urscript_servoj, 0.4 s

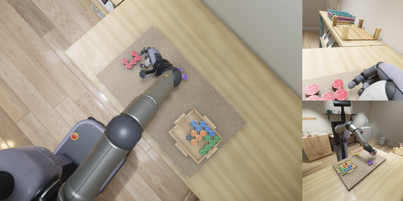R joints 113 1 1 66 -114 51 112, 588 -11 70, -33 49 -81, 83 55 0, 19, tips 12 17 104, 13 62 105, 6 37 62, -9 33 55. Torso joints 734. Base. Camera 381 -213 998, 11 8 -99, 61 -79 1
servoj([1.9642, 0.0105, 0.0164, 1.1594, -1.9834, 0.8923, 1.9492])
rq_move(194)
set_thumb([0.012, 0.017, 0.104])
set_index([0.013, 0.062, 0.105])
set_middle([0.006, 0.037, 0.062])
set_ring([-0.009, 0.033, 0.055])
set_torso([0.734])
set_base([0.000, 0.000, 0.0000])

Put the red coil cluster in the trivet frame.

servoj([1.8975, -0.0196, 0.0254, 1.0864, -1.9667, 0.8701, 1.9614])
rq_move(193)
set_index([0.013, 0.061, 0.105])
set_base([0.000, 0.000, -0.0001])
